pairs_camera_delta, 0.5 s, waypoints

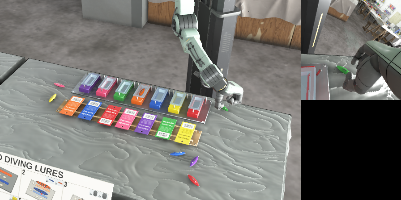R 330 25 1738, 2 76 65, 83 -38 42, 16, tips 22 32 129, 23 81 131, 8 52 89, -14 48 79. Base. Camera 1113, 2 -78 -62

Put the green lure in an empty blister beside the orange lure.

position x=+0 y=+19 z=+14 rotation rx=-0.5 ry=-0.3 rz=-0.4 thumb thumb_x=+0 thumb_y=+0 thumb_z=+0 index index_x=+0 index_y=+0 index_z=+0 middle middle_x=+0 middle_y=+0 middle_z=+0 ring ring_x=+0 ring_y=+0 ring_z=+0 | base forward=+0 left=+0 turn_left=+0.0
